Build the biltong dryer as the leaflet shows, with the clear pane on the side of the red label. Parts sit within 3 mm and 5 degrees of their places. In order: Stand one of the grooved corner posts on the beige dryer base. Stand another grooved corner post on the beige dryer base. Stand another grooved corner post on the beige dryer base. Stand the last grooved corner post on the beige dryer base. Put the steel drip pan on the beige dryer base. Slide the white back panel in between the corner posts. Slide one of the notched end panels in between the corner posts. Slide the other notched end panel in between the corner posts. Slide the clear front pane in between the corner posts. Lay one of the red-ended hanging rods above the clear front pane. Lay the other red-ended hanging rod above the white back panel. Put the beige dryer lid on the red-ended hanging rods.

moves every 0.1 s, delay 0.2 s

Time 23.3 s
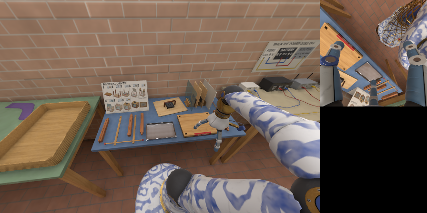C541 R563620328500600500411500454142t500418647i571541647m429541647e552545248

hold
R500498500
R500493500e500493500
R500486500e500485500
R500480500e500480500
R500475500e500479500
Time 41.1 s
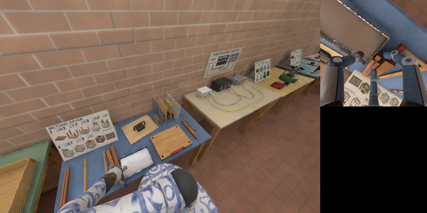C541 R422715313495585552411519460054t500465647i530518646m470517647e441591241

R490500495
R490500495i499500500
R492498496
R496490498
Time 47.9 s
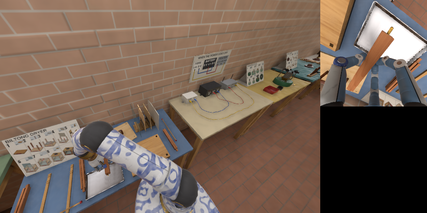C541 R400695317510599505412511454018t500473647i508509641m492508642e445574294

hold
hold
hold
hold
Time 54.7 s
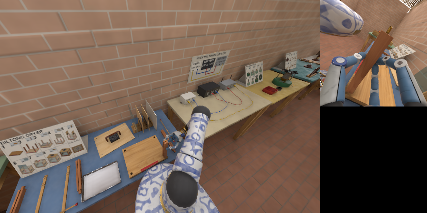C541 R506677344418501443443498582023t500470647i509510641m490510642e551603346

Rt500499500i512504503m489504503
Rm495502501
Rt500502500i503501501
hold
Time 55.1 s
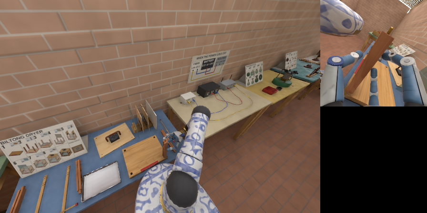C541 R506677344418501443443498582051t500463647i527516646m473516646e551603346

hold
R508500506m499500501
R517500512
R520501515500501499500
R518502516499503497500
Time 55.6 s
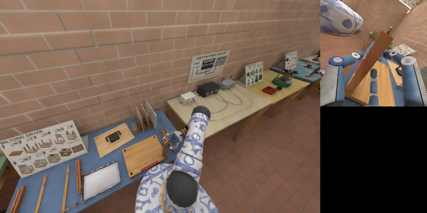C541 R507677345418501443443498582053t500465647i529517647m471517646e552603346

R511504514497507491500
R505508512496511486500e499489499
R502510512495514483500e496483499
R500511513494515480500
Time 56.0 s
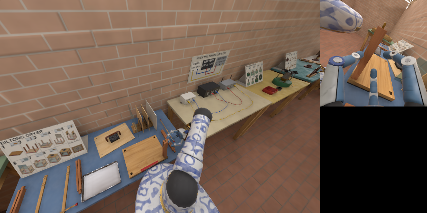C541 R514679352415506447447504585053t500465647i529517647m470517647e554605345

R499512513494516479500
R500512513494516479500
R500511513494516479500
R499511514494516479500
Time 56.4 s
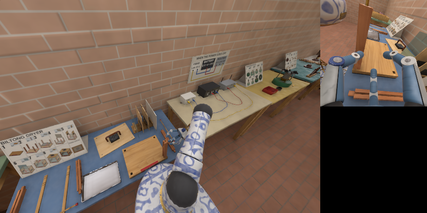C541 R514685358410527466472524593053t500465647i529517647m470517647e551597345

R499511514494516479500
R499511513494516479500
R499511513494516479500
R499511514494516479500
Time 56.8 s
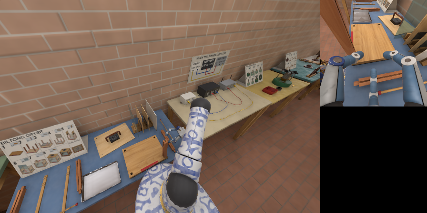C541 R514691365416552483505538592053t500465647i529517647m470517647e545586344

R498511515494516479500
R498512515494516479500
R498512514495516479500
R497511514494516479500
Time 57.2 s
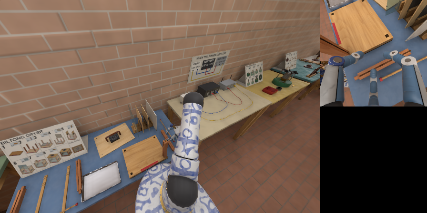C541 R514697372434575495539540582053t500465647i529517647m470517647e534578343

R497512515494516478500
R497512516494515478500
R496511515494514479500
R496510513495513481500
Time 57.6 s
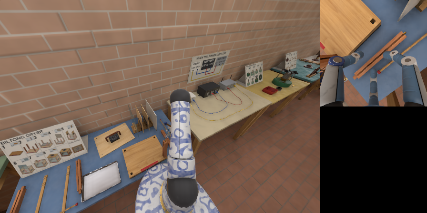C541 R514703378459591500569531565053t500465647i529517647m470517647e517575344

R497508510496510485500
R498506507498507489500
R498503504499503494500
hold
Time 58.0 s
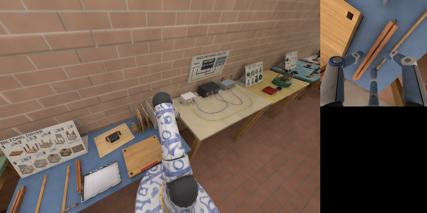C541 R513708384485599497587515548053t500465647i529517647m470517647e498580345

hold
hold
hold
R500507499
